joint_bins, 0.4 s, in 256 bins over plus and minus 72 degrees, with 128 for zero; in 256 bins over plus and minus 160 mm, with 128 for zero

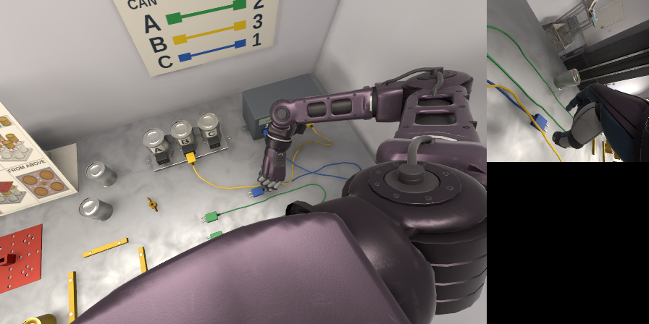R joints 49 64 -87 110 105 -69 -139, 275 -179 91, 11 38 -92, -97 25 -1, 26, tips 12 12 104, 12 66 105, 5 36 62, -9 34 55, -18 33 50. Torso joints 827. Base. Head -26 65. Camera 105 -29 676, 38 -18 -91, -43 -90 0

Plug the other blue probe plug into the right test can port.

127 120 125 121 123 121 120 82 128 128 128 128 128 128 128 128 128 128 128 128 128 128 128 128 128 128 128 128 128
